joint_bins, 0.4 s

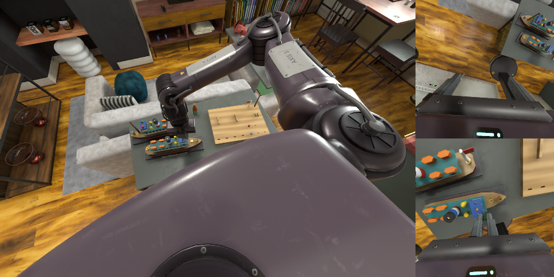R joints 87 29 -108 106 -72 -8 13, 406 -89 155, 0 0 -100, -45 -89 0, 9. L joints 12 140 3 118 -78 51 119, 348 385 499, 0 0 -100, 0 -100 0, 110. Torso joints 868. Base. Head -31 65. Camera 108 -30 739, 36 -23 -90, -52 -85 0

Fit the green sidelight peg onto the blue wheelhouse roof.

125 116 128 118 130 127 128 0 128 128 128 128 128 128 128 255 128 128 128 128 128 128
